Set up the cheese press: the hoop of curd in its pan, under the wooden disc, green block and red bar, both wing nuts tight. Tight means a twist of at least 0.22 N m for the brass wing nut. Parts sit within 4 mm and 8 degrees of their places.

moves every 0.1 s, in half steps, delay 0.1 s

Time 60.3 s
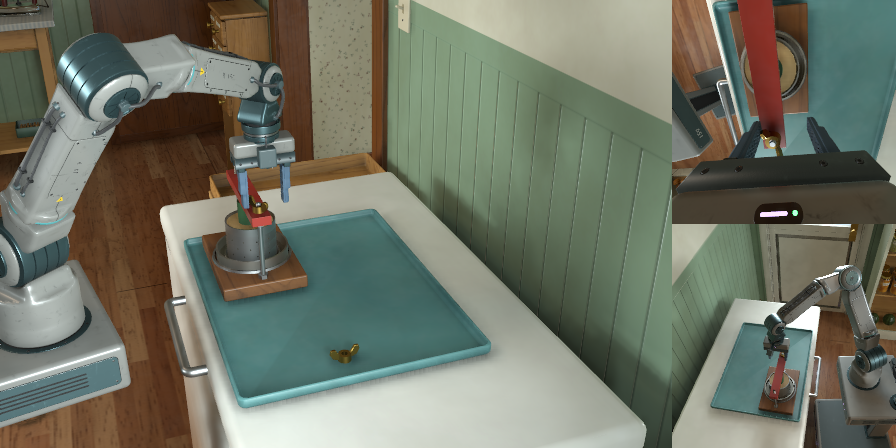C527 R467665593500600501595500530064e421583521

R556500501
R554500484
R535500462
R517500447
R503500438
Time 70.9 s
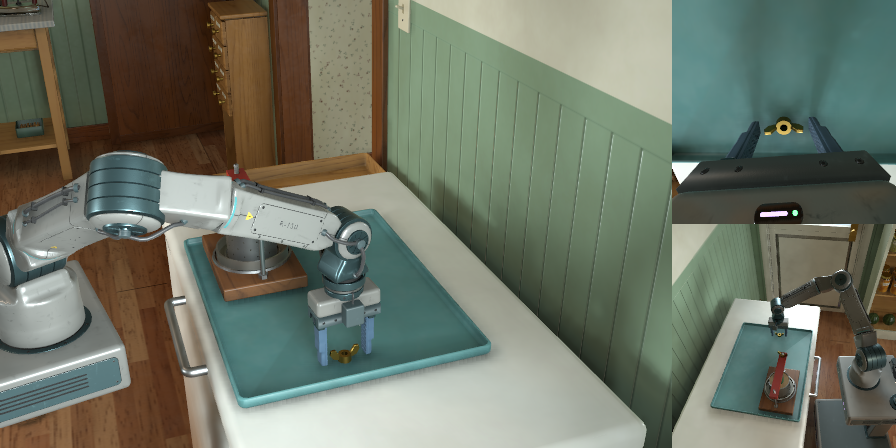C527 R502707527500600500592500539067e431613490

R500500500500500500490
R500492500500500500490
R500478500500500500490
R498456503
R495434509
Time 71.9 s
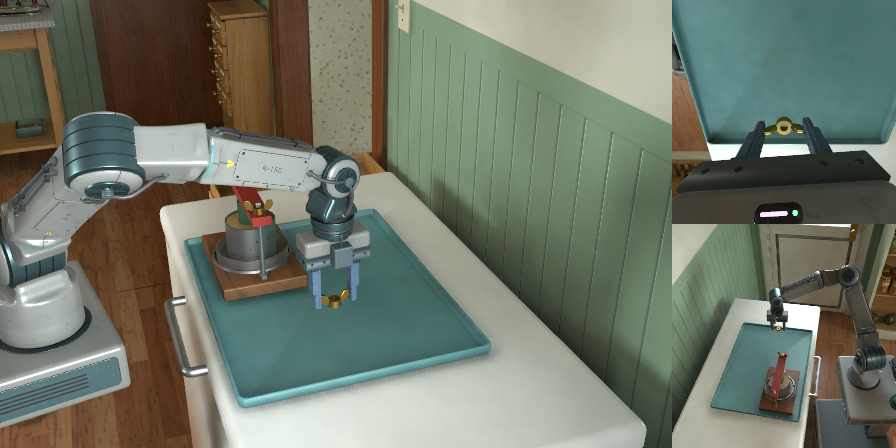C527 R497683536500600500593500538052e424601494

R461434579e479456539
R458440582500502503500e482462539
R457444583
R456448585500502500500
R457452586500502500500
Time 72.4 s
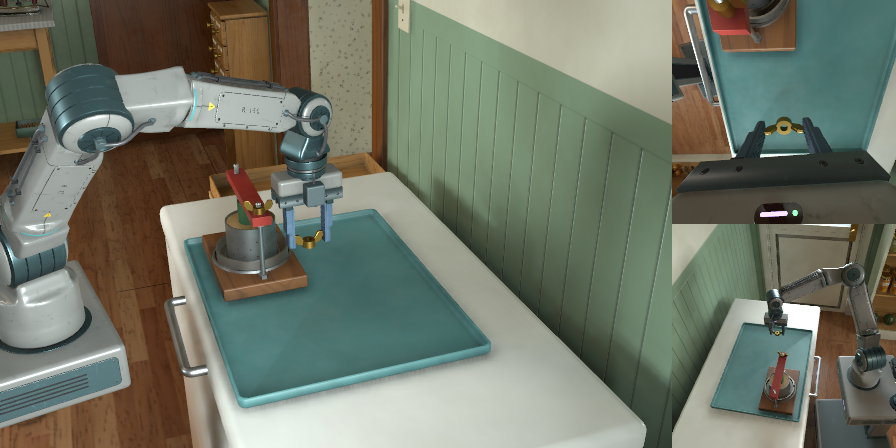C527 R486666558500600500593500536052e418589505

R456454588
R457458589500502500500
R455462589
R453464591502502501500
R453466591e495480552
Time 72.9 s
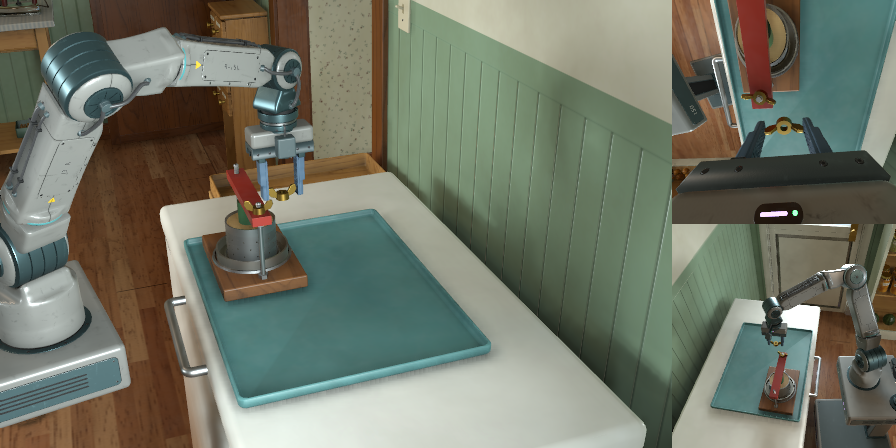C527 R474655582500600500594500535052e416582517

R454468594500502500500
R452474595
R452478595500502500500
R454482594
R452486595500502500500
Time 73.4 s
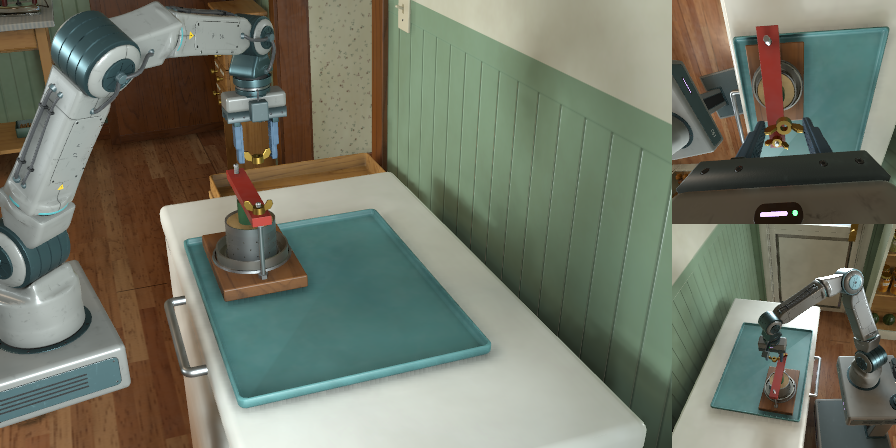C527 R461647609500600500594500533052e416578534

R452492595
R452500592
R459514580502502501500
R471530559e514510544
R483536535e509508527
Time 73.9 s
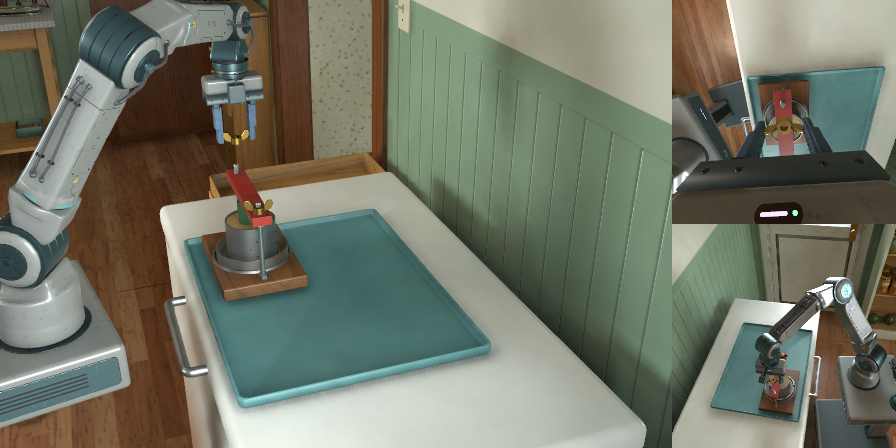C527 R450648630500600500595500532052e421580547

R490534515501500498500e508506512
R498524503
hold
hold
hold
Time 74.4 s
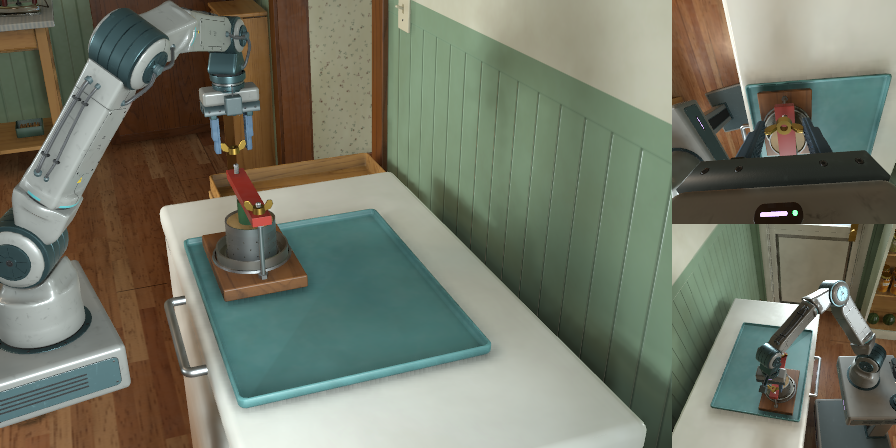C527 R448655633500600500595500531052e423581551

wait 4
R501500498
R502502494
R503504490
R503506490
R502508494
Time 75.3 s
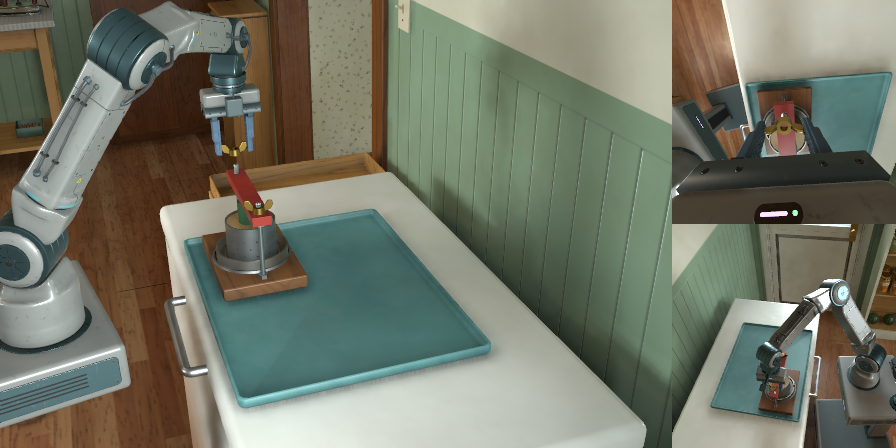C527 R449655632500600500595500531052e423581550

R502508497
R501510498
R500510497
R498510499
R500508500
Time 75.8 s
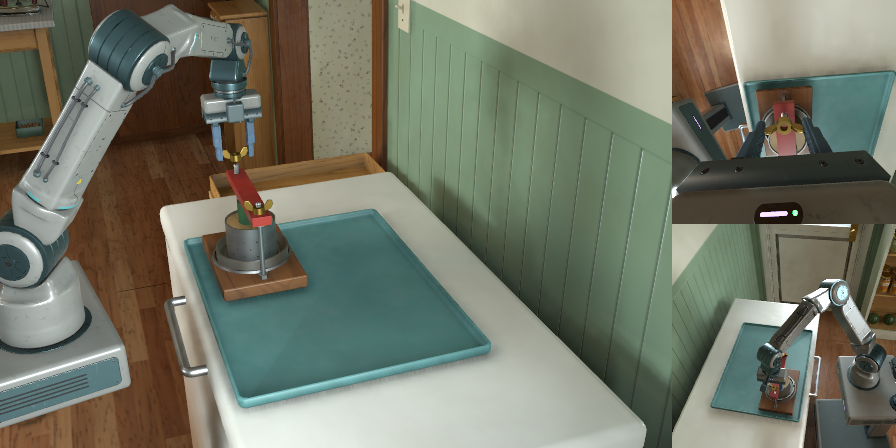C527 R449658631500600500595500531052e423581549

R500508500
R500510500
R500510500
R500510500
R501510498
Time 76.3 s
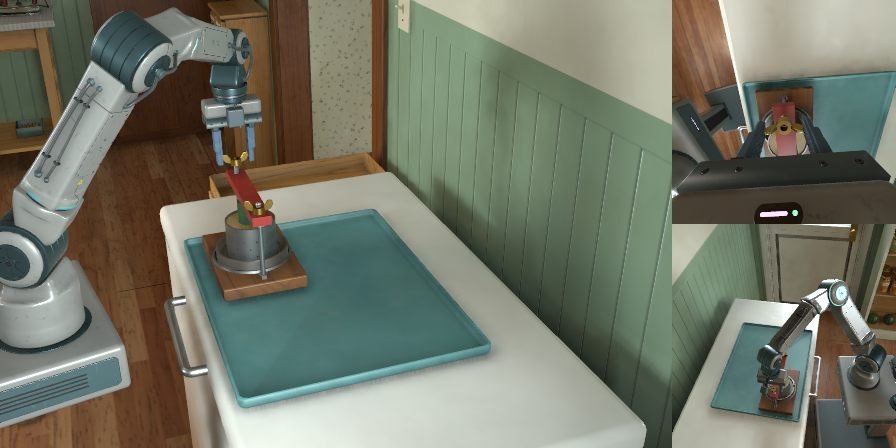C527 R449661631500600500595500531052e424582549

R501508498
R500508500
R500510500
R500510500
R500508500
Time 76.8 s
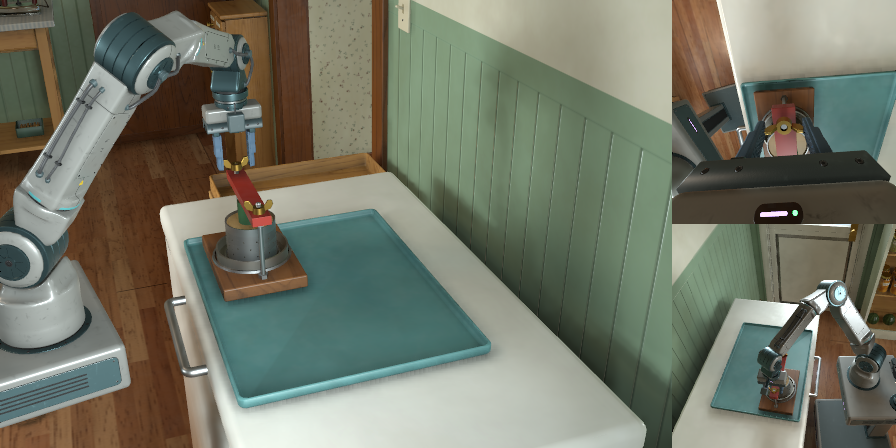C527 R449663631500600500595500531052e425583550

R500506500
R500508500
R500510500
R500500500
hold
hold
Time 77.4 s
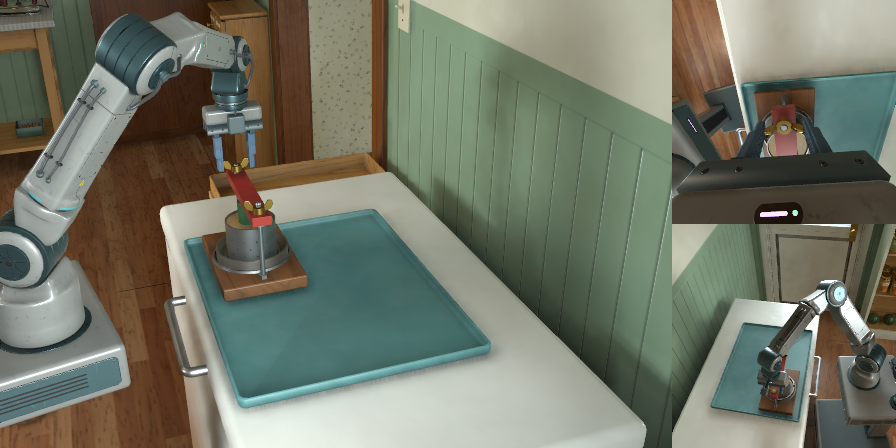C527 R449663631500600500595500531052e425583550

hold
hold
hold
R500500500500500500512
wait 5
R508502481
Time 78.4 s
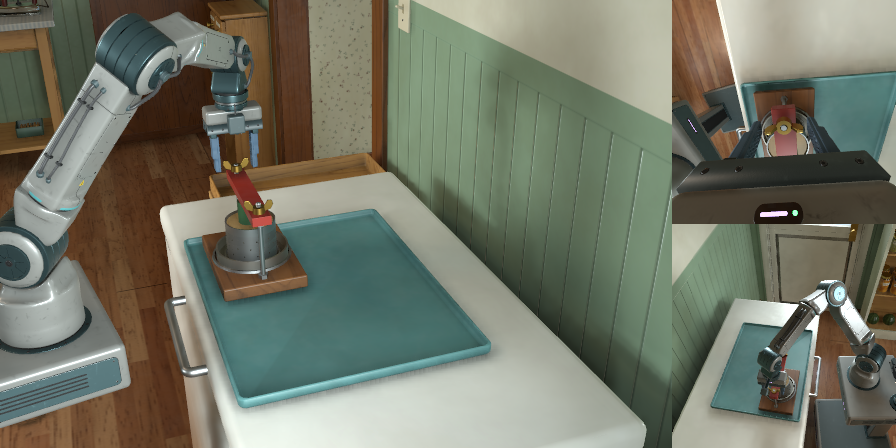C527 R449664632500600500595500531064e425583550

R515504466
R518502474
R518502504
R507502536
R494502556
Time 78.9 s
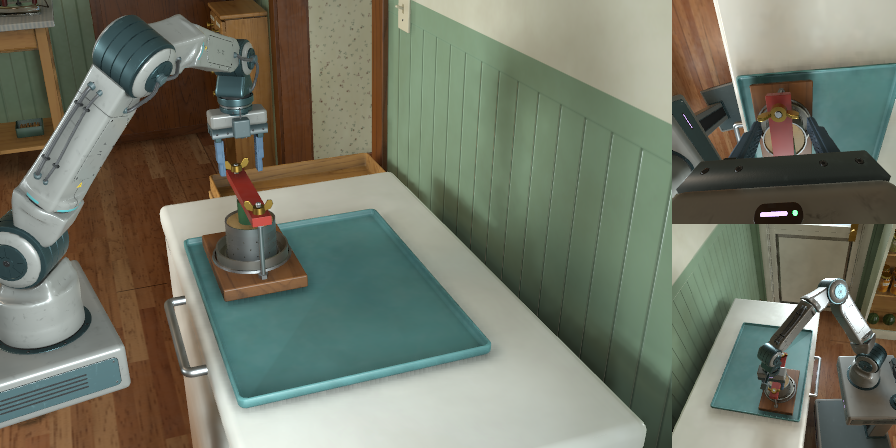C527 R453664628500600500595500531064e426583547

R493500563
R504500559
R526500541
R547500522
R556500501
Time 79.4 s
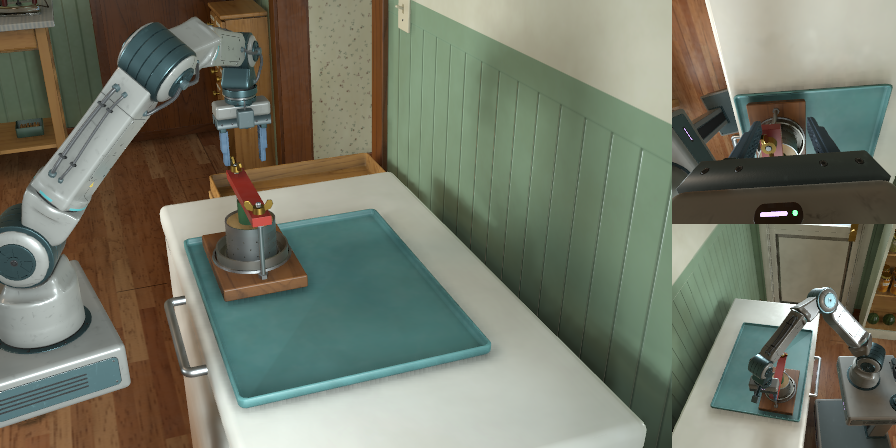C527 R454664642500600500595500531065e432589558

R554502484e511508493
R537500463
R517500447
R501500437
R493500441
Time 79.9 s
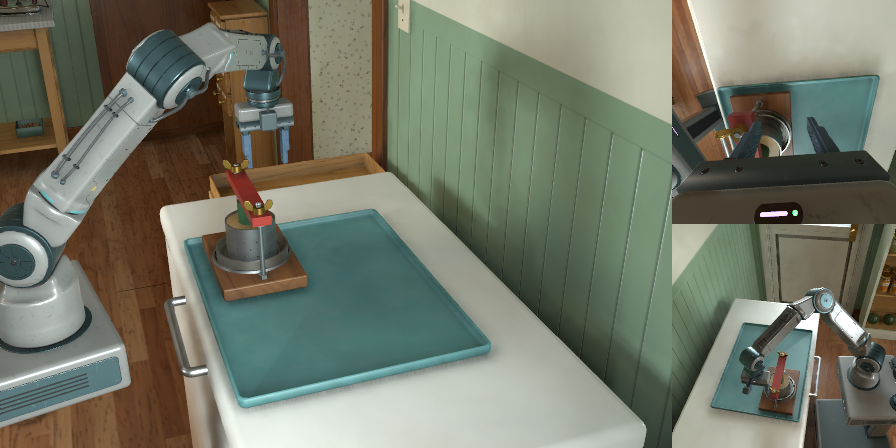C527 R465664636500600500595500531064e434590555

R474500459
R453500478
R444500499
R446500516
R463500537
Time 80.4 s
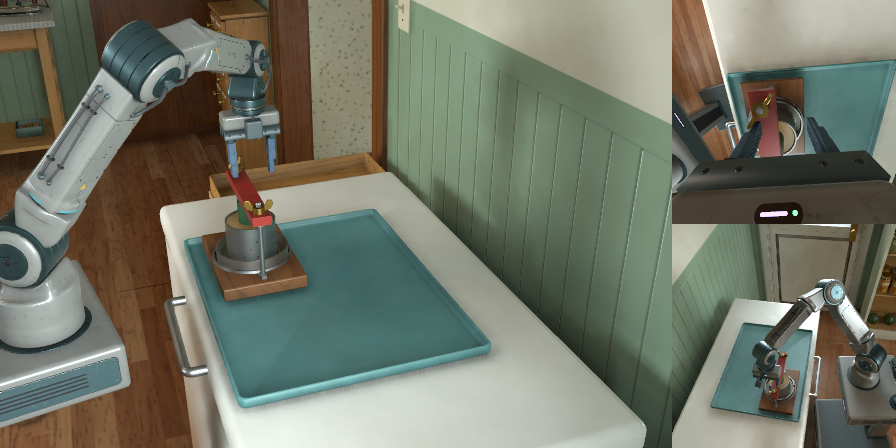C527 R457665627501600500595499531064e428584547

R482498552
R495500560
R507502559e517520549
R528502542
R545500523
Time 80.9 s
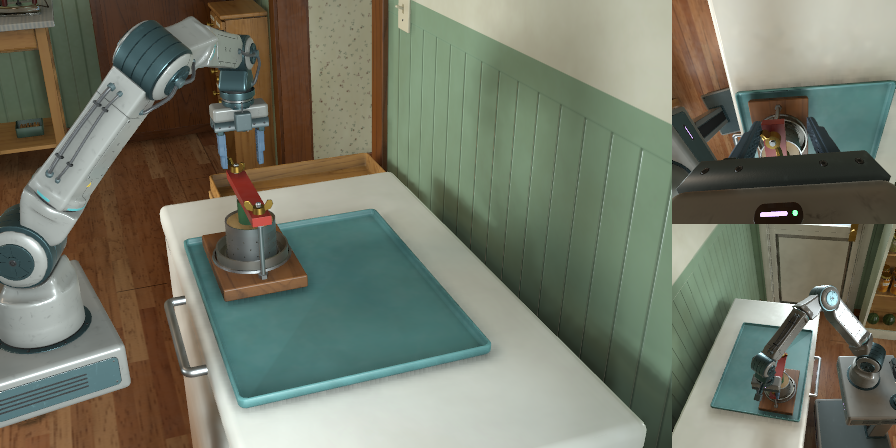C527 R453665641500600500595500531065e431588559

R557500499
R552500483
R535500462
R518500445
R505500440
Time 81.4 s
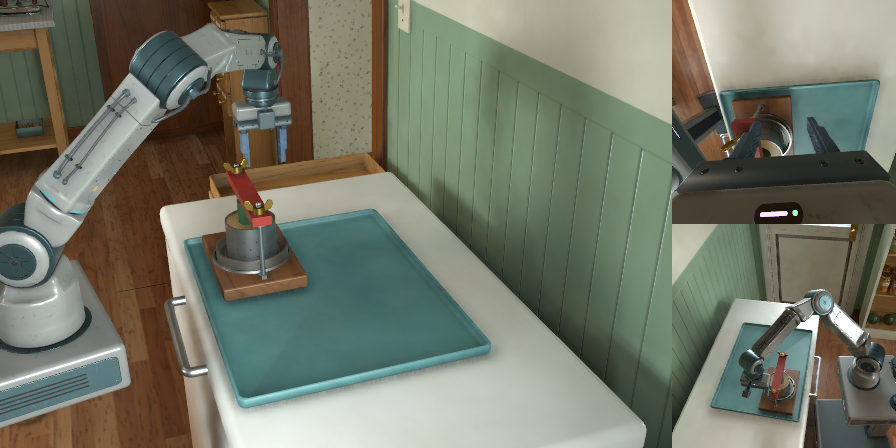C527 R464665639500600500595500531064e435591557

R495500442
R474500459e471472466
R453500475e465470480
R443500498
R446500516
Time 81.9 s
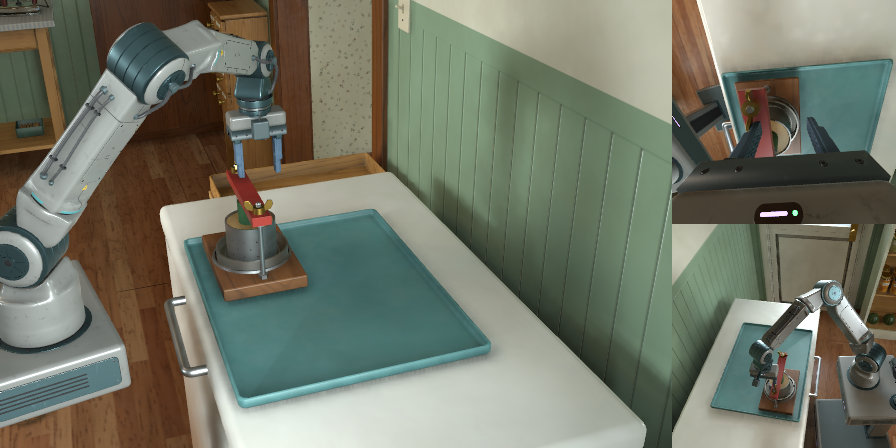C527 R458665627501600500595499531064e427584547

R463500537
R483500553
R497500562
R507500559
R526502541
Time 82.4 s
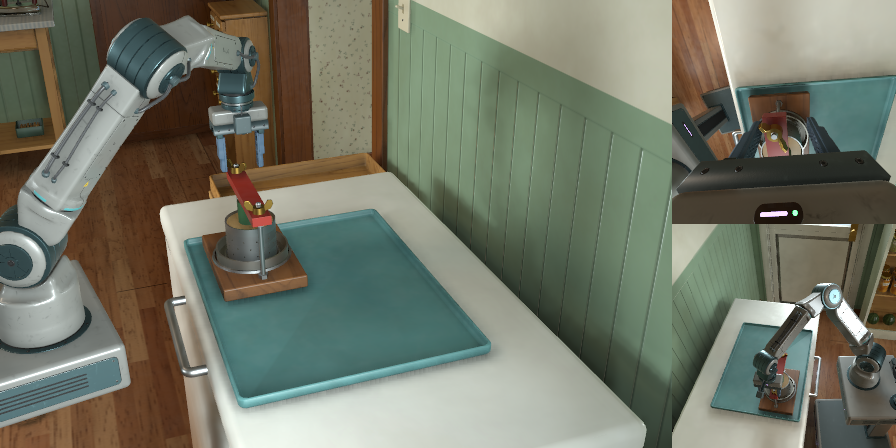C527 R452665637500600500595500531064e429586554

R547502522
R557500499
R554500484
R535500462e500496474
R517500447e487482462
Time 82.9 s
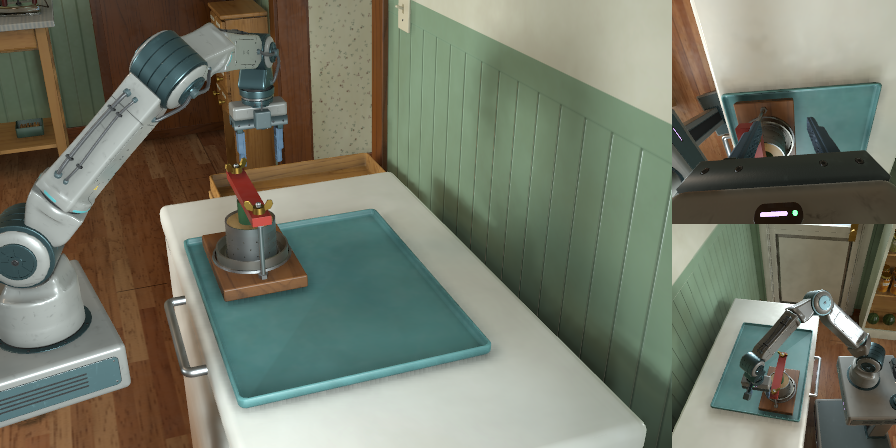C527 R464665640500600500595500531064e435591557

R503500438
R493500441
R474500456
R455500477
R444500499
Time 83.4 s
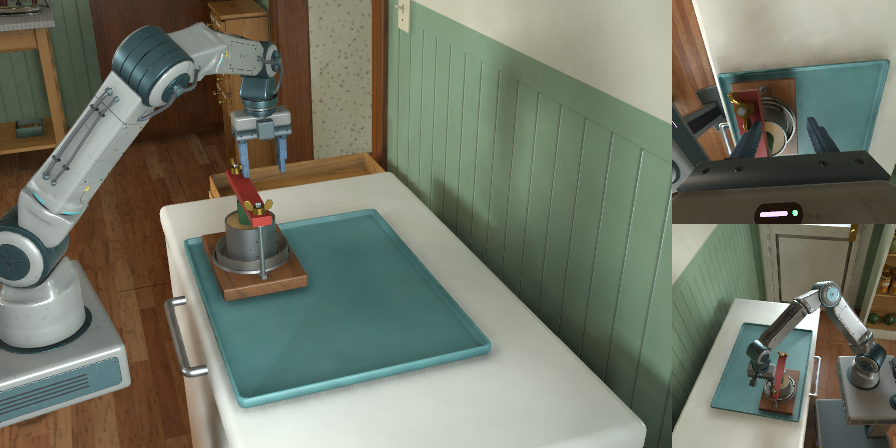C527 R463665627500600501595500531064e430587548

R446500516
R463500537
R482500555
R497500562
R507500559
